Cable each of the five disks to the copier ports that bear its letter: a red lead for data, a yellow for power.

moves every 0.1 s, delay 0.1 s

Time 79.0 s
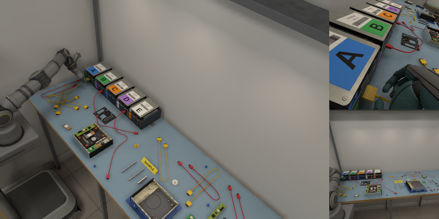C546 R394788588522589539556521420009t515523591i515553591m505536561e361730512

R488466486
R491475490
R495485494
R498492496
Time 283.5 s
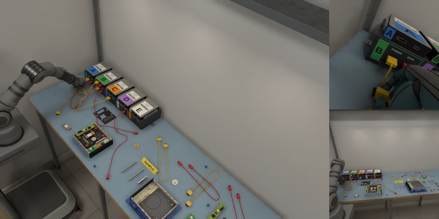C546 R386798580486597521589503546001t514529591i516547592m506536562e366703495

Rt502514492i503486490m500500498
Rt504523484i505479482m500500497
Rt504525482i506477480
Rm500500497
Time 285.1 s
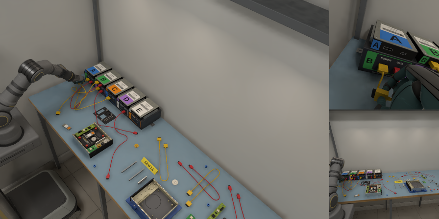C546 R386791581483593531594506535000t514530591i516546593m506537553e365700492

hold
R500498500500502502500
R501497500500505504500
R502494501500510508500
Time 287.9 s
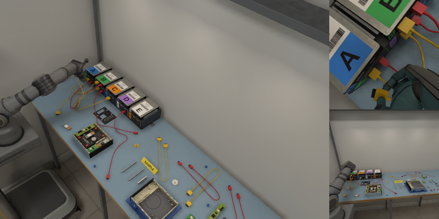C546 R390779587459544580542587473000t514530591i516546593m506537553e380711482

hold
R501499500500501502500
R502500501502503506500
R503501503504506512500e511516494
R504501505506510517500
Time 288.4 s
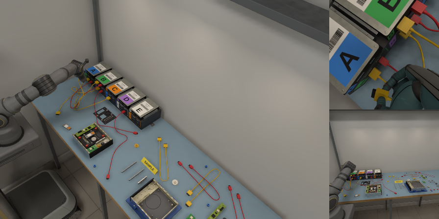C546 R390779587459543581539588473000t514530591i516546593m506537553e380711482

R505502506509513522500e519531487
R506502506511515524500e519533485
R506502506512516524500e519536482
R506501506513517523500e516534481
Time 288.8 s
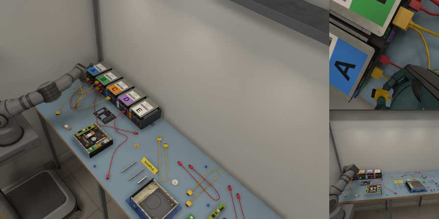C546 R391779589462527589516596478000t514530591i516546593m506537553e385719479

R504501505511514519500e512528486
R503501504509511514500e508521488
R502500502e505514493
R501500501503504504500
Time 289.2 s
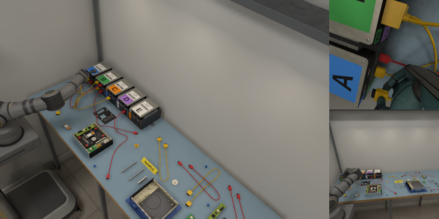C546 R393779591472510596494599488000t514530591i516546593m506537553e389728474

hold
hold
hold
hold
R501500501500499500500
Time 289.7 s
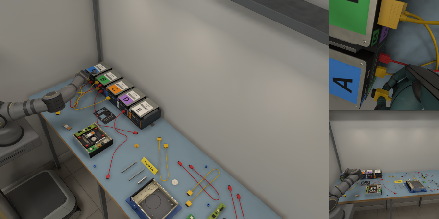C546 R393779591475508596492599490000t514530591i516546593m506537553e390729473

R503500502500498499500
R505500504499496499500
R507500505499496498500
R507499506499498499500
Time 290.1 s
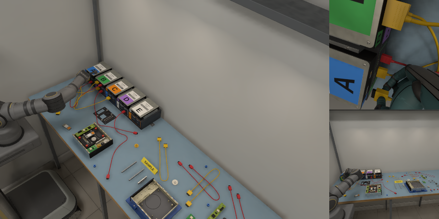C546 R394779592472508596493599489000t514530591i516546593m506537553e390730474

R506499505500501499500
R504499504500504500500
R503499502500506500500
R502499502
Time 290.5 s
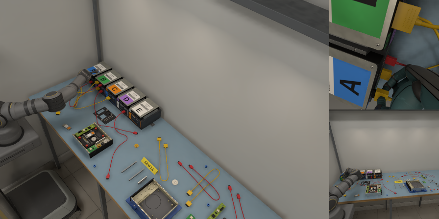C546 R395779593473509596494599489000t514530591i516546593m506537553e389731476

hold
hold
hold
hold
hold
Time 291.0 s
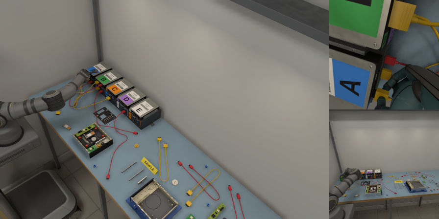C546 R395779593476509597493599489000t514531591i516546593m506537553e389730476

R503499500
R505499500
hold
R506499501
R505500501
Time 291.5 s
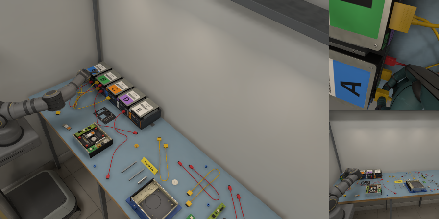C546 R396779593476509597493599489000t513531591i516546593m506537553e389730476

hold
R505499501
hold
hold
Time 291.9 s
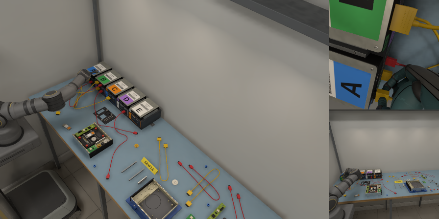C546 R396779593476509597493599489000t512531591i516546593m506537553e389730476

R504499502
R505499503
R506499504
R508499504
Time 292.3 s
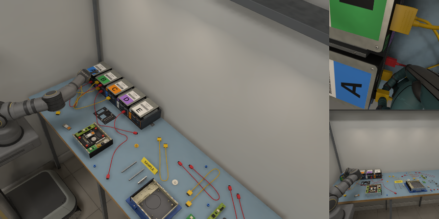C546 R396779593476509597493599489000t512531591i516546593m506537553e389730476

R508499505
R507499504
hold
hold
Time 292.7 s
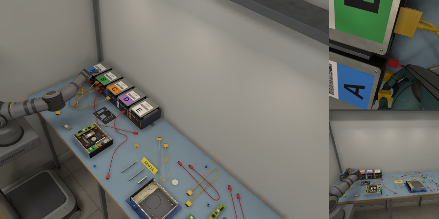C546 R397779594476509597493599489000t510531590i516546594m506537553e389731477

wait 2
R504499503t511529474i508472468
Rt511530473i508471467
R503499503t511530472i509471466
R501499503
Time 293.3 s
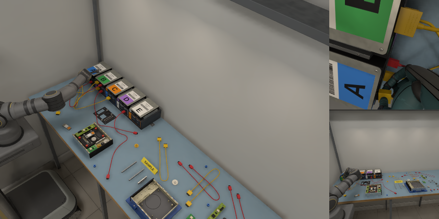C546 R397779594476509597493599489000t510533590i515547594m506537553e389731477

hold
R500500503
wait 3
R501500504500502500500
R501500504500504500500
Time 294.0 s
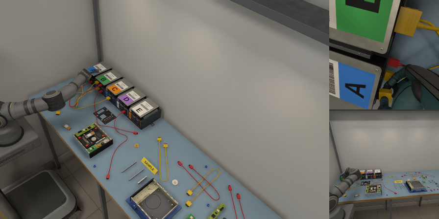C546 R397779594476509597493599489000t510533590i515548593m506537553e389731477

R501501505500508500500t512528474
R502501506500511500500
R502501506500514500500
R503501506500514500500
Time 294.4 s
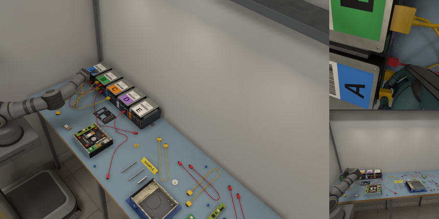C546 R397779594482509598493599489000t510533590i515549593m506537553e388728477

R504501506501513500500
R504501504500510500500
R505501504500507500500
hold
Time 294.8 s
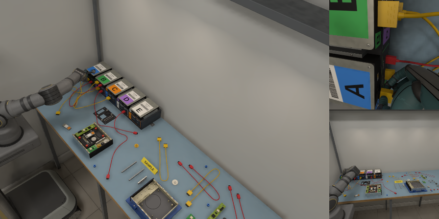C546 R397778595496509600492599491000t512533590i515549593m506538553e386722478

hold
hold
hold
R506501503500498500500t510527476i509470469
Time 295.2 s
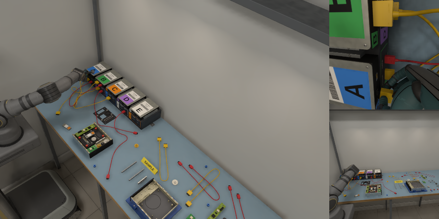C546 R397778595499509600491599491000t512533590i515549593m506538553e385720479

R506500503500496500500t510526478i509471471
R505500503500494500500t510525479i508471472
R505500502501493500500t510525481i508472474
R503499502501494500500t510524481
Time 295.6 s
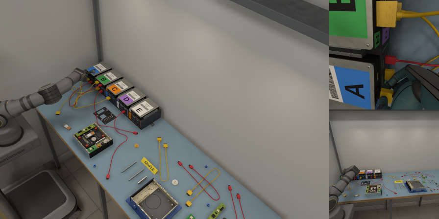C546 R397778595495509599492599490000t512533590i515549593m506537553e386721479

R502499501t510524482i508473475
R501499501
R501499500500499500500
Rt510523482
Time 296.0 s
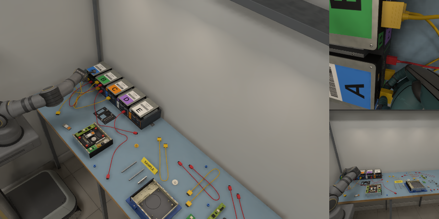C546 R397778595491509599492599490000t512533590i515548593m506537553e387724477

Rt510523483
R501499501i508473476
Ri507475477
hold
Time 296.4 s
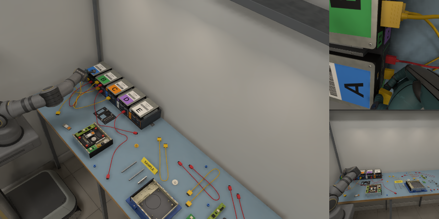C546 R397778595490509599492599490000t519531591i515546592m506537553e387724477

hold
Rt501522485i506478482
R502500501t501519489i505481486m500501499
Rt500514492i504485490
Rt499510495i502489493
R501500500t498508496i502491495
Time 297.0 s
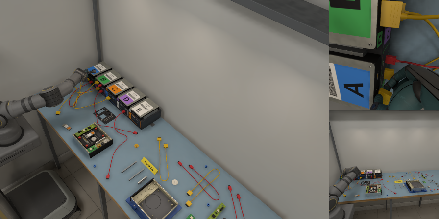C546 R397778595490509599492599490000t519530592i515546592m506538552e387724477

R500500499t497507497i501492496
R499500498t498506497i501493496m500500501
R497500496t498505497i501494496m500499501
R495500495i501494497m500499502
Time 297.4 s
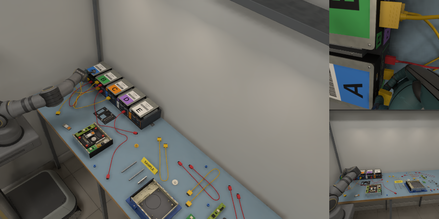C546 R397778594490509599492599490000t517530592i516546593m506538552e387724477

R494500493t498504498m500499502
R494500493i501495498m500500502
R493500493t500504498m500500502
R495500494t500504498m500500502
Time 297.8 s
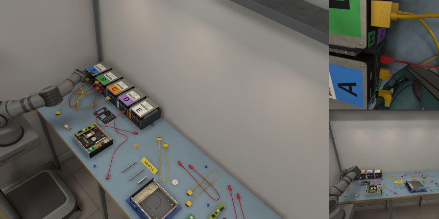C546 R395779593490509599492599490000t515529592i516546593m506537554e387722475

R496499495
R498499497m500500502
hold
hold
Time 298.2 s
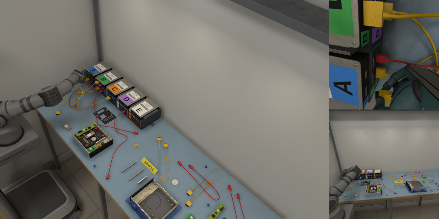C546 R394779591490509599492599490000t515529591i516546593m506537557e387721474

hold
R498500498499499500500t500505498
R496500496497498500500t500508496i501492495
R490500492491495499500t500509496m500500498
R486501489486492497500
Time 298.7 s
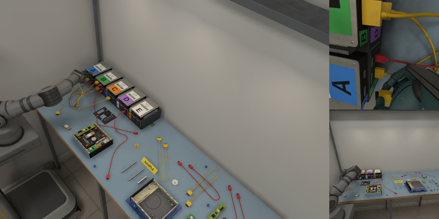C546 R393779591490510599492599489000t515529591i516546593m506537557e387721474

R485502489482490489500m500500498
R488503491481488481500i501491495m500500498e479469520
R491504494482487474500e474467525
R493504496482487471500
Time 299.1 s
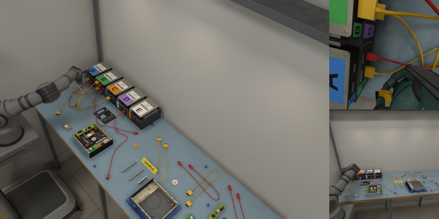C546 R389780588482526595501597474000t515530591i516546593m506537555e384715477

R494504497483487470500
R495504497483487469500
R495505498483487469500
R494506498483487469500
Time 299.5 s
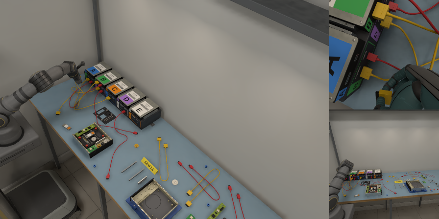C546 R386782586481548585534585460000t514530591i515546593m506537554e376707485

R494508498485487468500
R495510498488487467500
R495511499491487466500
R495512499492486466500
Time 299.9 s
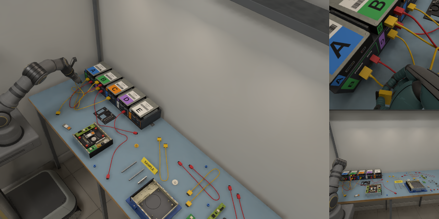C546 R385785585489567574564561454000t514530591i515546593m506537554e367702492

R495512499492486466500
R495513499493486467500
R495515499494488470500
R496517499495489474500
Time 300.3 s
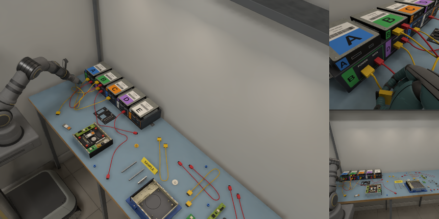C546 R384790585504574567587531461000t514530591i515546593m506537554e358701499

R497519499497492480500
R498518500498494486500
R498514500499496492500
R499510500
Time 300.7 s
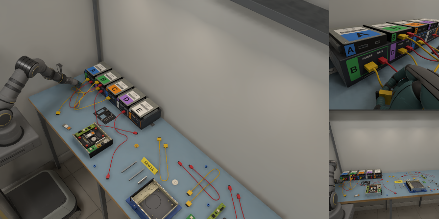C546 R383795585515575565595507470000t514530591i515546593m506537554e354705505

R500505499500499498500
hold
hold
hold
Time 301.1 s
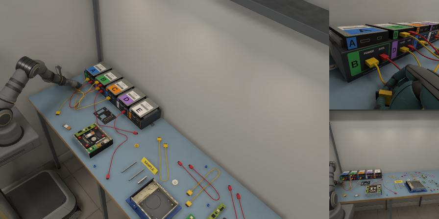C546 R383798585517575565596503472000t514530591i515546593m506537554e353707506

hold
R501500500
R501501500t501506497i501493496m500500499
Rt500502499i500498499
Rt500499500i500501500m500500501
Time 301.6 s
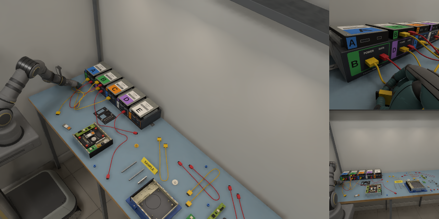C546 R383798585517575565596503472000t515530591i515546593m506537553e353707507

Rt500499500m500500501
Rt500498500i500502500
Rt500497500i500502500
Rt500494500i499507499m500500501
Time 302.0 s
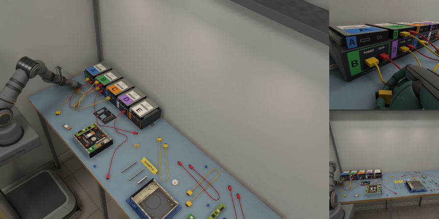C546 R383798585517575565596503472002t514528592i515548593m506537554e353707507

Rt500493500i499508499m500499504
Rt500497499i499506499m500500505
Rt500500499m500500503
Ri500501499m500500503
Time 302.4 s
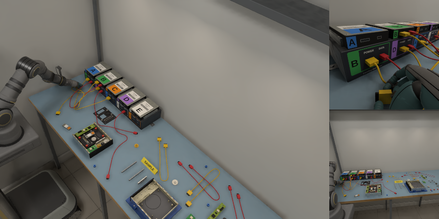C546 R383798585517575565596503472011t514522591i514555592m506537558e353707507

Rm499500503
Rm499500504
Rm500500505
R500499499m500500505
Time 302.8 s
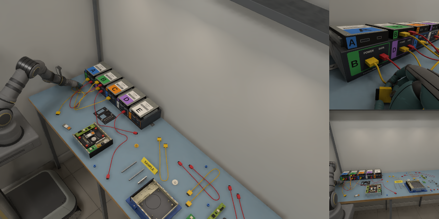C546 R383798585517575565596503471011t514523591i514556591m505537561e353707507

R500494499
R500488498t500497500i500503500
R500479495t499491501i499509499
R499473492t498488501i499512499
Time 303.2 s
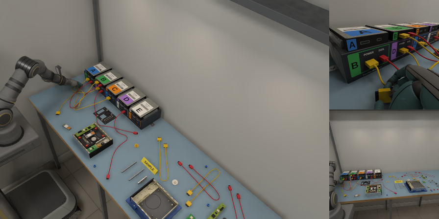C546 R383796585517575565596503472013t514521591i514558592m505536565e353706506

R499473491t498491500i499508500m500500498
R499478492m500500497
R499486495t500499499
hold
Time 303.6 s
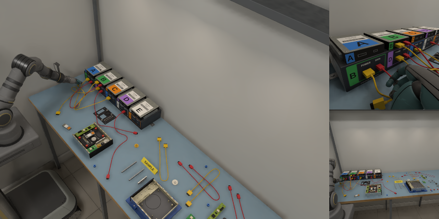C546 R382789582517575565596503472028t512511591i513568591m505537563e352700502

hold
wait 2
R500497499t501495503i500505504
R499493499t500492507i500508508
R497489498
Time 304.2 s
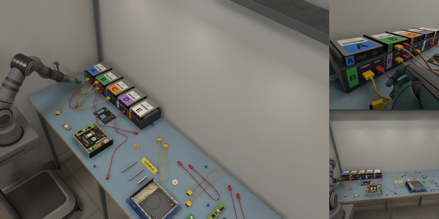C546 R382787582517575565596503472030t513510591i513569593m505537562e352699501

R496486498
R496487498t500498502i500501501
R497490499
R499493499t500499501
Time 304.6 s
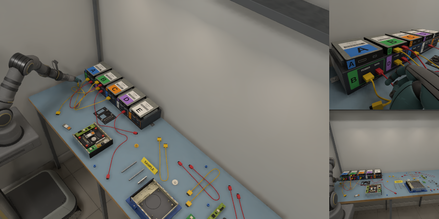C546 R381784582517575565596503472041t513503598i513576599m505537562e351697500

hold
hold
hold
hold
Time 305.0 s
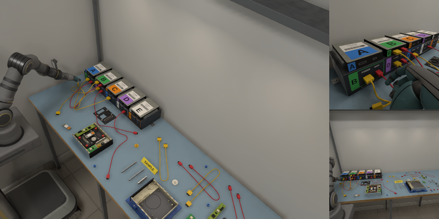C546 R380782581517575565596503472042t513502599i513577599m505537562e350696499

hold
Rt500497503i501504503m500501510
Rt500493505i502508505m499511529
Rt502489504i504509504m498537539
Ri504507502m499549531
Rt499495500i503504500m500540514
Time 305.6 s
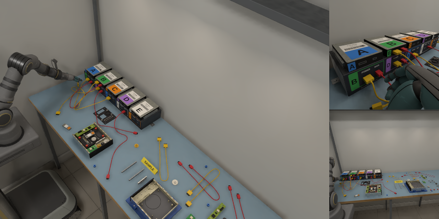C546 R380783581517575565596503472066t514493603i516586604m503557599e350696499

Rm500522502
hold
Rt500499500
hold
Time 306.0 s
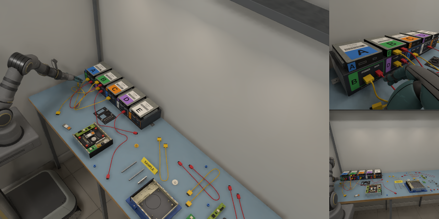C546 R380783581517575565596503472080t513489603i518586605m503589606e350696499

hold
Ri500501500
R501500500500499500500t500506501i500495500m500494500
R501500500500497500500t500511501i500490500m500489500
R503500500499494500500t500512501i500489500m500489500
R504500499499491500500t500513500i500490499m500489499
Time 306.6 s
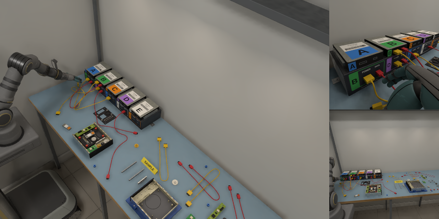C546 R380783582516575565596503473070t513497604i518578606m503581606e350696499

R505501499499488500500t500512500i500489500m500489500
R505501498499486500500t500512500i500488500m500488500
R505502498498485500500t500512500i500488500m500488500
R505502498498484499500t500511500m500488500
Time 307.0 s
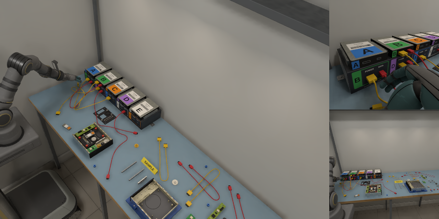C546 R381783581508575565599503484041t513512605i518564606m503567605e351695497

R505502499498483499500t500509500i500494500m500495500
R506502499499483499500t500503500m500495500
R506502499499484500500i500499500m500499500
R506502499499484500500t500503499i500497499m500497499
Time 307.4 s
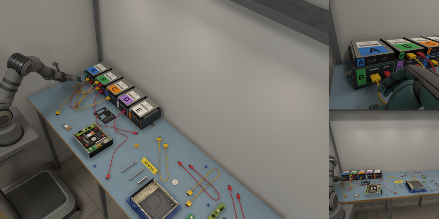C546 R382784581498577564600501502024t513521605i518557605m503558605e353693494

R506502499498484499500t500502500i500499500m500498500
R506502499498483499500t500503500i500498500m500499500
R506501499499483499500t500506498i500496499m500498499
R506502499499484499500t499500500i500501500m500499500
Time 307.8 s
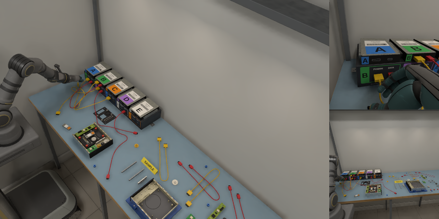C546 R383785581488578562598501518020t513523604i518555605m503556605e356693492

R505502499499485499500t500498500
R505502500499487499500t500497501m500501501
R504503500499489500500
R503504500500492500500
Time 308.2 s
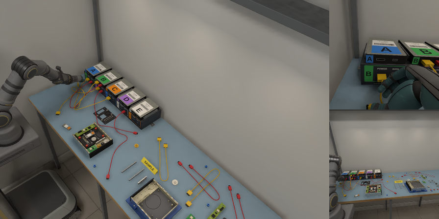C546 R385785581480579558594500533021t513523604i518556605m503556605e360694489

R501505500
R501506499
R501505499
R501505499
